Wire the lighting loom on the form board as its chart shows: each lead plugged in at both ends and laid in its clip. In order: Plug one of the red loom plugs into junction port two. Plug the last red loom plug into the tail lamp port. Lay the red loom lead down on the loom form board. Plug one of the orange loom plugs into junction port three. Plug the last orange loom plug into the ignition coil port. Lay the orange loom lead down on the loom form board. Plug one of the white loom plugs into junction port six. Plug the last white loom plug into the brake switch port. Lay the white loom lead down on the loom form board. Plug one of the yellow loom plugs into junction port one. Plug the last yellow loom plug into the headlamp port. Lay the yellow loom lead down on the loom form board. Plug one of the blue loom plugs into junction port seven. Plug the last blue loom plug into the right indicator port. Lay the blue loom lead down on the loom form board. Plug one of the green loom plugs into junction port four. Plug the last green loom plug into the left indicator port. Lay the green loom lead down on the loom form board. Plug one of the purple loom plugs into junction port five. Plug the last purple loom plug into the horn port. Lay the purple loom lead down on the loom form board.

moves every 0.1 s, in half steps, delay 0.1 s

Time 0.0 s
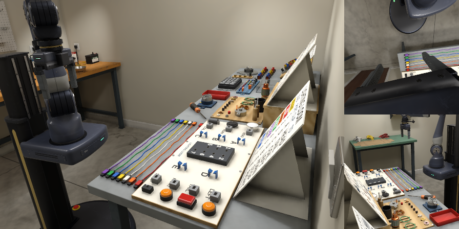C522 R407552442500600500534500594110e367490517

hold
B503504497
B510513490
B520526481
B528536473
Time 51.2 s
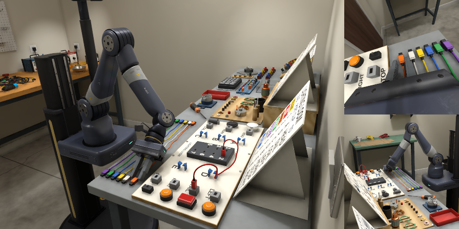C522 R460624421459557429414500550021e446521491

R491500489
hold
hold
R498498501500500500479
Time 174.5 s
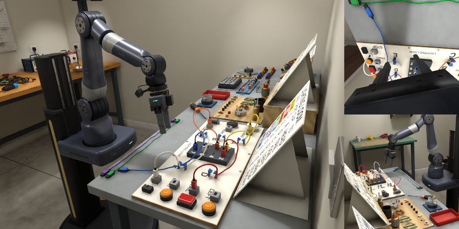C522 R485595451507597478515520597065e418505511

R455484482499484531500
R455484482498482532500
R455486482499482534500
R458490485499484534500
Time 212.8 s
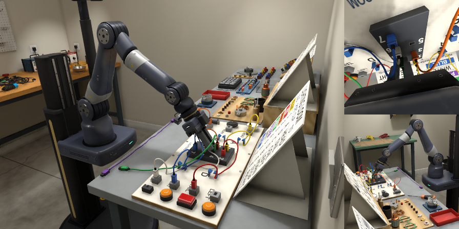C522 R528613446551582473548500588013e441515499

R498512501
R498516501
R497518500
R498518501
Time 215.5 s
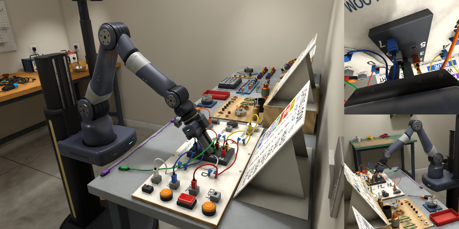C522 R528616447551582473548499588023e442515498

hold
R492486503
R479460512
R460440517499498506540
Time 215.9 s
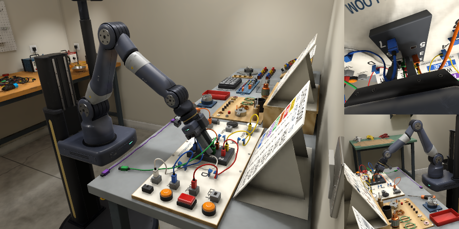C522 R527614447551582473548499588023e439513500

R440434514500494516540
R435446508500490523539
R434464501501486530500
R438478496500484533500
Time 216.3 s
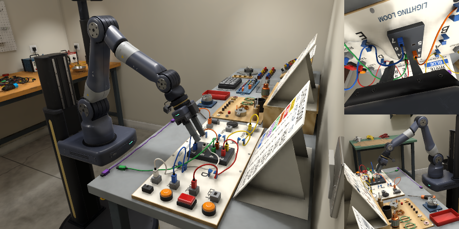C522 R516602450544586475544504590045e430509505

R440484492502484534500
R441486493502484534500
R441486493500486533500
R438484493500486533500
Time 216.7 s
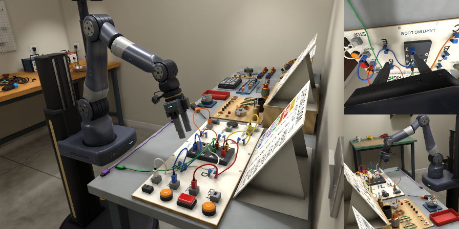C522 R503599449524595479531513594066e427507505

R438484493502484534500
R441484493502484534500
R441484493500486533500
R440482492500486533500
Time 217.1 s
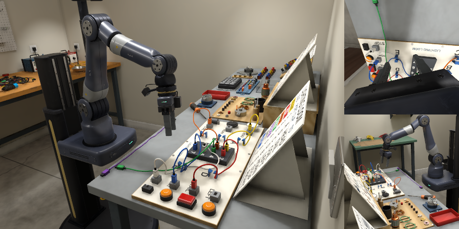C522 R489595447499598481514519597066e426507505

R440482492500484533500
R441486493500484533500
R441490493500486533500
R444498493502486534500
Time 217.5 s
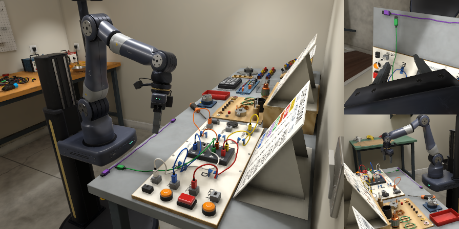C522 R477592445480596480499520598066e425507505

R447504494502484534500
R449510494500484533500
R451514496500484533500
R453522496500484533500
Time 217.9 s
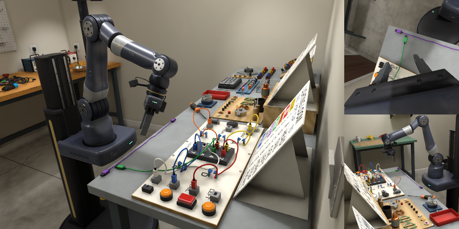C522 R466592444459588477483517597066e427508504

R455528498500484533500
R456532496500486533500
R458534498500486533500
R459538497500484533500
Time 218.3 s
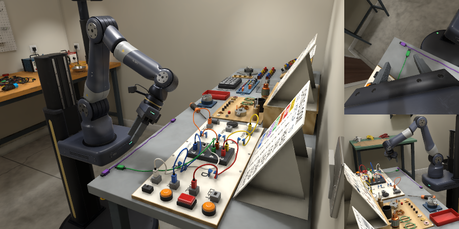C522 R456598443441576472469511594066e432510502

R462540497501484530500
R468542495500488526500
R478542495499492518500
R488534497500496510500
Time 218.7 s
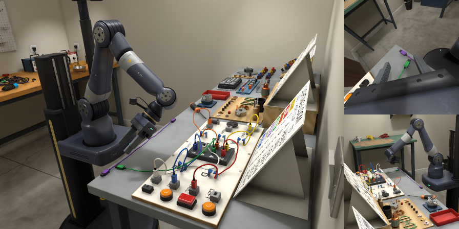C522 R447608442428560464457501590066e440515497

R494516499501498504500
hold
hold
hold
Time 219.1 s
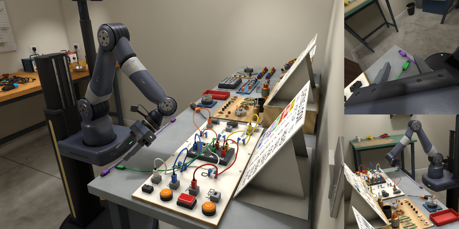C522 R447612441427558464455500589066e442516496

hold
R497504500499510498460
R494508499500520497460
R494510499500528497462
R496512501500532497500
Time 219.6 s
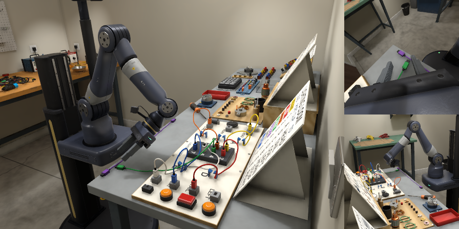C522 R446613441424559473467500594043e443518492

R496514501500534497500
R493512501501534494500
R494512502501534494500
R496512501500534497500
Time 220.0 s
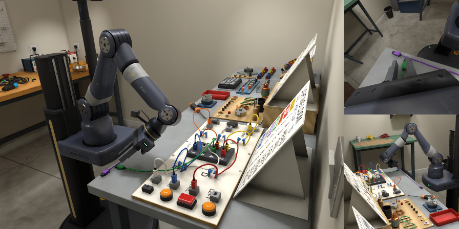C522 R445616441421561491489500599023e445521487

R497514500500532497500
R497514500499532496500
R496512501499532496500
R496514501500532497500
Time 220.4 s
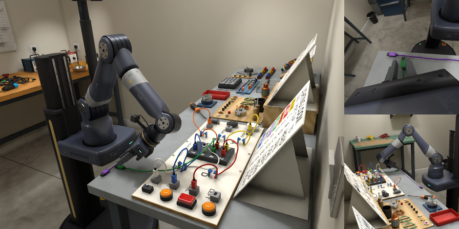C522 R445619441424563513517500599023e445526479

R497516502500526497500
R497518502500518497500
R496518501500510497500
R496520501
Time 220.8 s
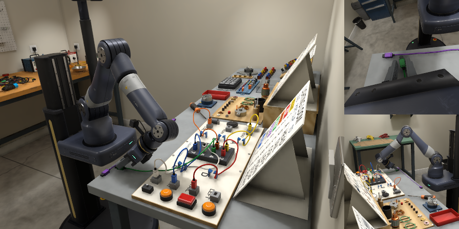C522 R444623442428565524532499595023e445529475

R497512502
hold
hold
R499500498500500500477
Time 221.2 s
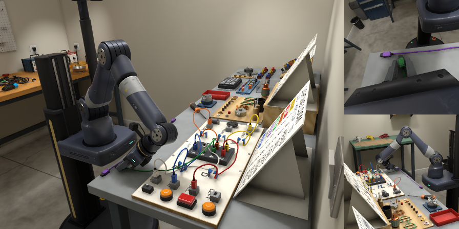C522 R444625442428565525532499595023e445530474

hold
R498498501
hold
hold
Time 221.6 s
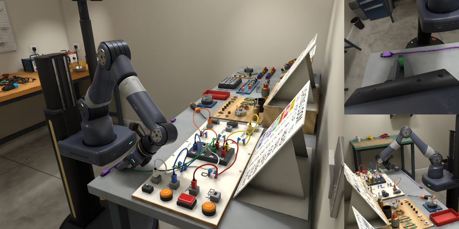C522 R444625442428565525532499595013e445530474

hold
R502468499497502492500
R505432496493502485500
R511410494490502477500
R518400491489502476500
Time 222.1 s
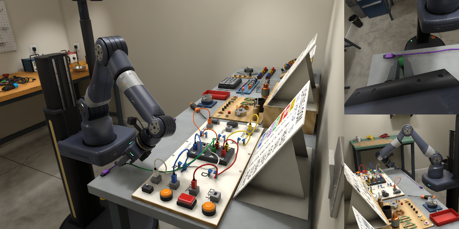C522 R445615441433571523533500595013e438522481

R520396487487504474500
R522396485489504473500
R523396484489502473500
R528398483489502473500
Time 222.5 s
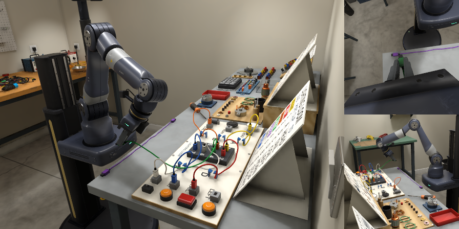C522 R449596439447583518535502594013e430514488

R537400479486504470500
R548408470486504470500
R563422458485504468500
R577440449484504467500
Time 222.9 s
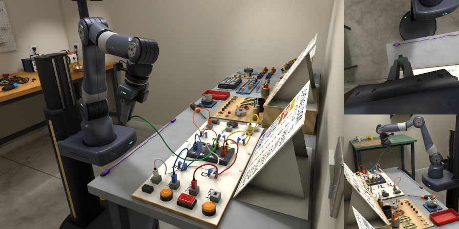C522 R457574434467594510537503593013e425510494

R587462442485504468500
R596478437486502470500
R599490435488502472500
R599496435488502472500
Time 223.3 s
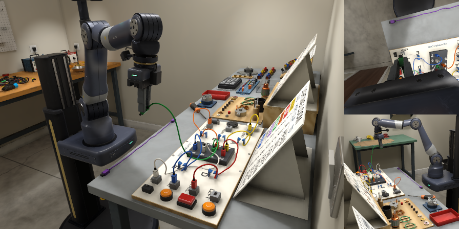C522 R476564422490600501540503592013e430514487

R597498433486504470500
R597502433486504470500
R596516437485502468500
R591534441484502467500
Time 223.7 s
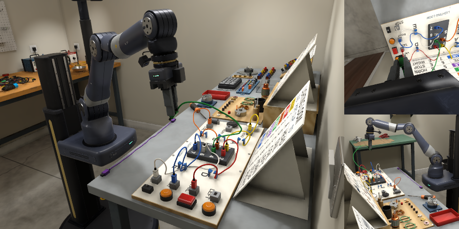C522 R497563407511599492543503590013e439525477

R577556449484504464500
R562578459484504464500
R540594473485504468500
R526604482486504470500
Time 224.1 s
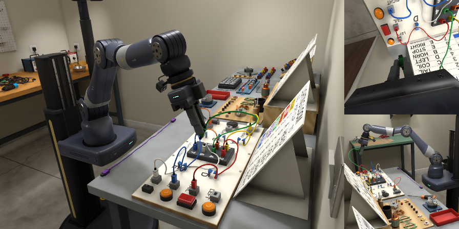C522 R515574396535592481545501589013e441528474

R518604488488504472500
R515602490487502474500
R508594494491502482500
R502580496494502489500
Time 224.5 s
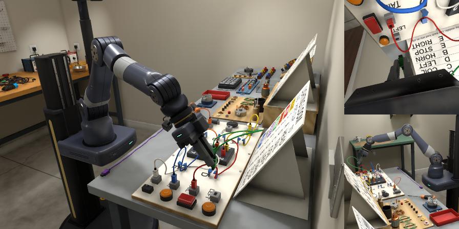C522 R521599392554579471547500588013e440527473

R500562500
R498544501
R498524504
hold
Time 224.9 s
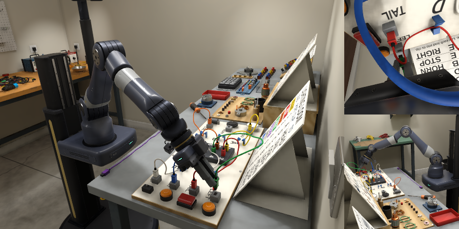C522 R521610392556577469548500588013e441530471

hold
hold
hold
hold
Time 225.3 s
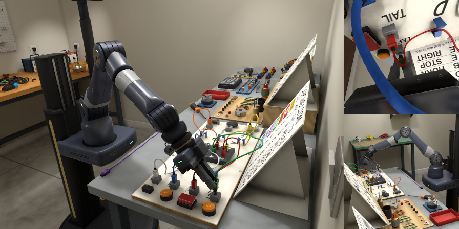C522 R521611392556577469548500588013e442530471

hold
R497504500
R497508500
R498512501
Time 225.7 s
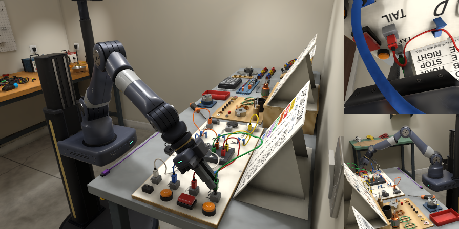C522 R521611392556577469548500588013e442530471

R498512501
R498514501
R498516501
R498516501
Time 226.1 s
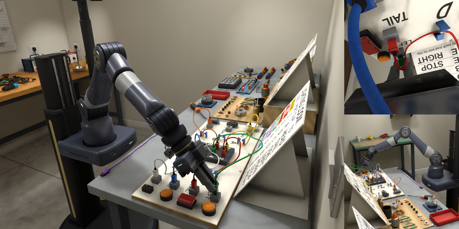C522 R521614392557576469548500588013e442531470

hold
hold
R500518500
R502524499
R502528499
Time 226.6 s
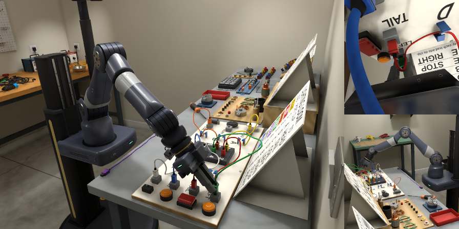C522 R521614392557576469548500588013e442531470

R503528498
R503526498
hold
hold
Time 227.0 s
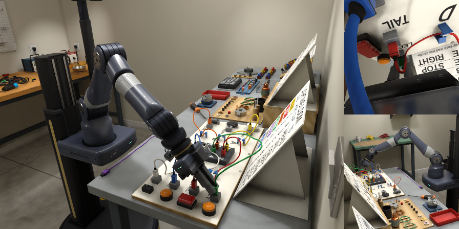C522 R521616392557576468548500588013e443532470

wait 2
R503524498
R502514499
R498504501
R498500501
R498498501
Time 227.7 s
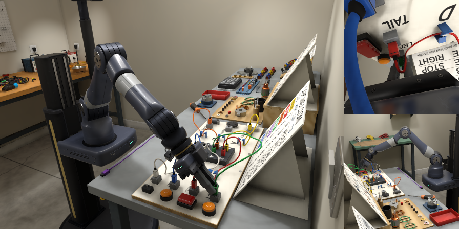C522 R521616392557576469548500588013e442532470

hold
R498498501502500499500
hold
hold
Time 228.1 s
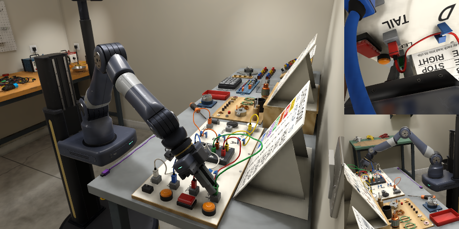C522 R521615392557576469548499588013e442532470

R498498501500500500510
hold
hold
hold
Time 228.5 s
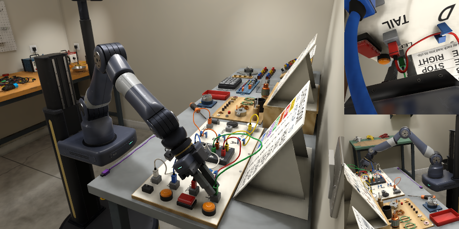C522 R521615392557576469548499588023e442532470

R497494502
R480470511
R465444520498498501536
R454428532495492507500
R449426538489486511500
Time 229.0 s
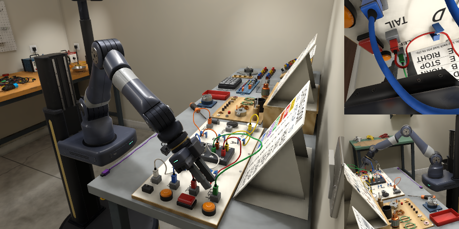C522 R516607395556577469547501588033e437524476

R453436537484480518500
R462450535482476522500
R467456536482472522500
R469456532483474521500
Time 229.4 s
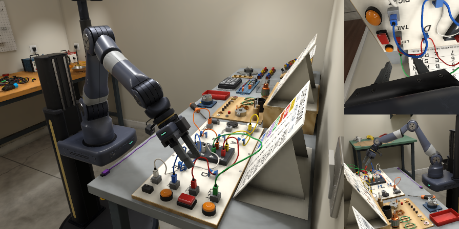C522 R508596402552580468534515593059e431517484

R471456531481474521500
R474456531481474521500
R478454533482474522500
R484452531482474522540
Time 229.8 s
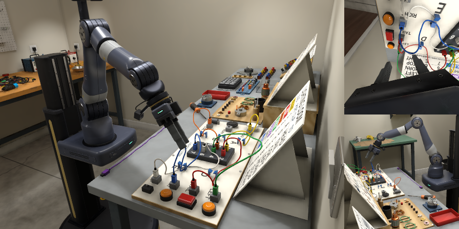C522 R501585410545583466508534594059e425510494

R490452529481474521540
R494450528481476521540
R498448527483476521538
R503446526483474521500
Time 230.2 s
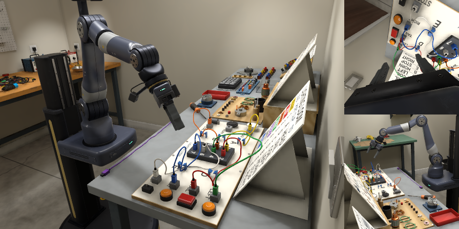C522 R499576415539584462487546588081e422508500

R507448525481474521500
R511446524481474521500
R513446523482476519500
R512448521484478518500
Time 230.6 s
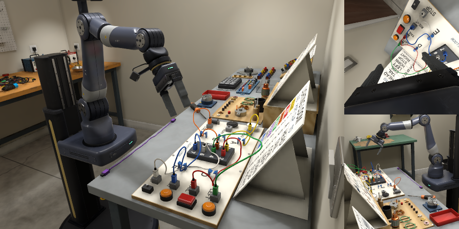C522 R501563421533584456460554574110e421506506

R508458519487480516500
R506470513489486511500
R502486506494492505500
R501496502498498501500
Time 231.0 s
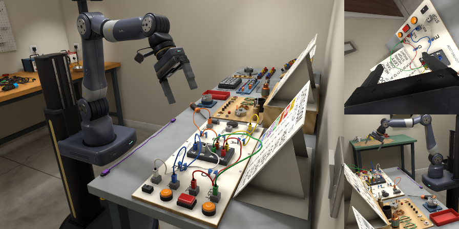C522 R503555425530582452446556563110e420505508

hold
hold
R497500500
hold
hold
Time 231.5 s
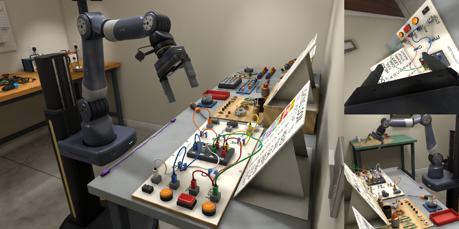C522 R503555425530583452446556563110e421505507

hold
R524498491501496502500
R551498480501492504500
R572502471501490507500
R579500468501488507500
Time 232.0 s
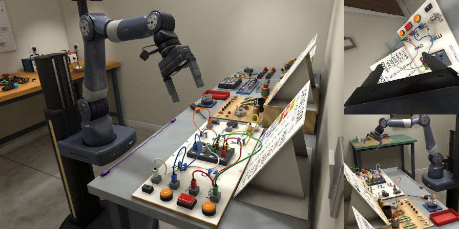C522 R508554423530583453443555561110e425507504

R579500468502488506500
R572500471501488504500
R555500477500490503500
R540498483500494503500
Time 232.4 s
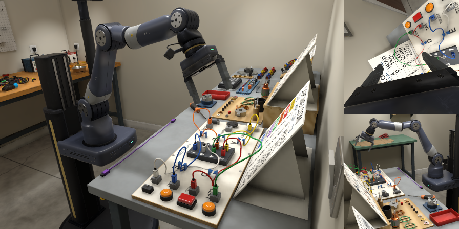C522 R527555416529586457434551556110e444520491

R519498492
hold
hold
R497498500
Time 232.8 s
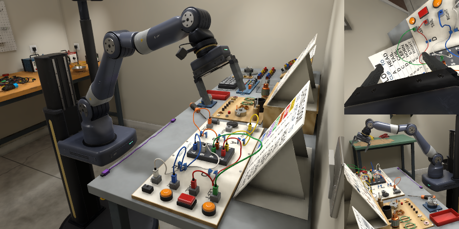C522 R531555414529586458433550555110e448522489

hold
hold
hold
R504506502497490502460
R512516503492478506460
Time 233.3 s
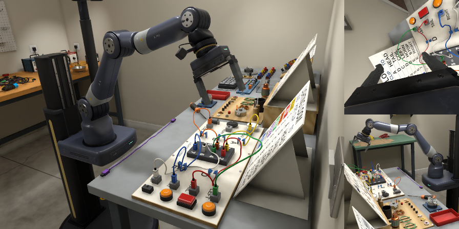C522 R531555414529586458433550555110e448522489

R519524505492472509460
R522526505490468510460
R523528507489466511460
R523528507487466510460
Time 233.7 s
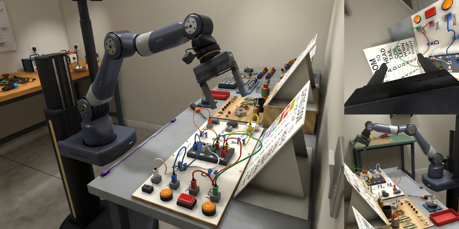C522 R535560415532585458421548537081e449523489

R523526507487468510460
R521528507487468510463
R521528507489466511500
R522528505489466511500
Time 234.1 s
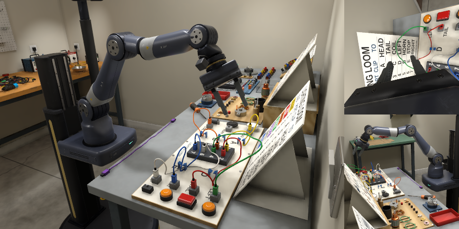C522 R541567416536584459410543508041e451525489

R523528507487468510500
R522528508487468510500
R522530505490466510500
R526536500490468510500
